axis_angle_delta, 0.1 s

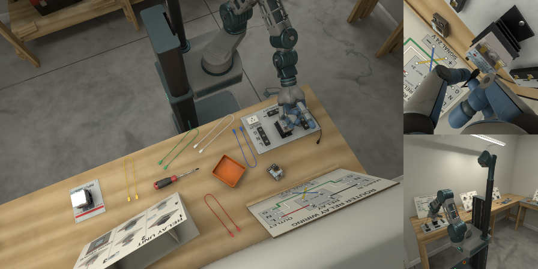R 213 -443 967, -10 -77 -63, 99 -6 -9, 0, tips 0 -13 158, -24 0 99, 0 6 153, -126 0 136. Base. Camera -241 -755 1996, 8 38 -92, 92 -37 -7

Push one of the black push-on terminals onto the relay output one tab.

position: 0.0 0.2 -0.5; rotation: 0.99 -0.12 -0.03 0.6; gripper: 0.0; thumb: 0.0 1.5 -0.7; index: 0.0 0.0 0.1; middle: 0.0 -0.6 -0.3; ring: 0.0 0.0 -0.1
base: 0.0 0.0 0.0
